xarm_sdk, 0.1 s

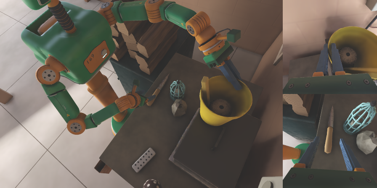R 317 54 110, -1 66 -75, 100 6 4, 56. L 650 130 383, 79 -20 -58, -17 -98 10, 8. Camera 608 -222 870, -37 30 -88, 81 57 -15
right.set_servo_cartesian([317.1, 54.4, 110.0, 177.2, -41.1, 95.3])
right.set_gripper_position(594)
left.set_servo_cartesian([650.5, 129.6, 383.1, 170.5, -54.2, -2.2])
left.set_gripper_position(84)

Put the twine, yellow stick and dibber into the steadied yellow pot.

right.set_servo_cartesian([314.3, 54.9, 102.9, 179.9, -40.9, 92.5])
left.set_servo_cartesian([651.6, 129.7, 381.9, 170.6, -54.3, -2.3])
left.set_gripper_position(56)
